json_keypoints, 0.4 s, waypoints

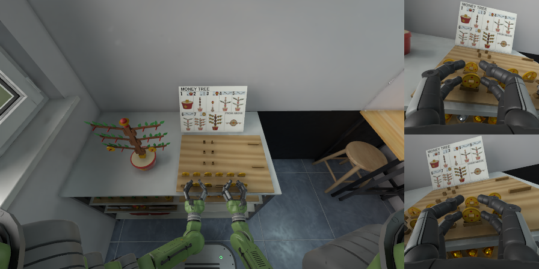R 433 -162 55, 100 1 -8, 0 -98 -17, 23, tips 18 -21 145, 18 19 145, -18 25 146, -18 -27 146. L 434 32 56, 100 -2 -9, 0 -99 14, 24, tips 18 20 145, 18 -19 145, -18 -26 146, -18 25 146. Base. Head 0 52. Camera 107 -1 890, 61 0 -79, 0 -100 0
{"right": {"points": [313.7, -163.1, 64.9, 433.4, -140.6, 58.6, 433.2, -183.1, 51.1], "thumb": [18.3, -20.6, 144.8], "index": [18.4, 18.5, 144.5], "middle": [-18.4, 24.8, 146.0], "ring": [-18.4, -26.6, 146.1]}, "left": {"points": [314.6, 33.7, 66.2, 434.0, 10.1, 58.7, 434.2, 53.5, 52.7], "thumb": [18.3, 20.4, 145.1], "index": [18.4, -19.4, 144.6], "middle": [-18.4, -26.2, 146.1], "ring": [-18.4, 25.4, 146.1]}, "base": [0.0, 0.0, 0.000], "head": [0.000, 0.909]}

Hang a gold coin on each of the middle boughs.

{"right": {"points": [307.2, -146.8, 108.6, 428.3, -126.7, 102.1, 425.1, -180.6, 99.9], "thumb": [18.3, -25.2, 146.8], "index": [18.4, 25.0, 146.8], "middle": [-18.4, 25.4, 147.0], "ring": [-18.4, -24.7, 147.1]}, "left": {"points": [316.6, 53.3, 112.5, 433.7, 16.1, 106.1, 438.2, 69.9, 103.7], "thumb": [18.7, 25.1, 146.7], "index": [18.4, -25.3, 146.5], "middle": [-18.4, -24.6, 146.7], "ring": [-18.4, 24.6, 146.8]}}
